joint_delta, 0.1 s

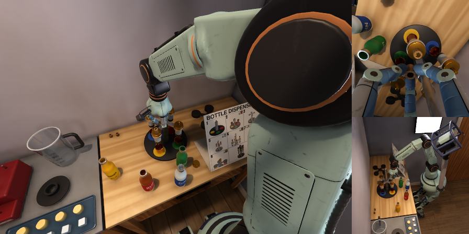R joints -12 8 107 -2 54 15, 433 86 253, 6 1 -100, 100 -4 6, 12, tips 0 -14 146, 12 7 146, -12 7 146. Torso joints 282. Base. Camera 45 179 712, 63 -26 -73, -39 -92 0

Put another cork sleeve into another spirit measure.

R579504505513494420488t500512494i483490490m516491490 B500500500
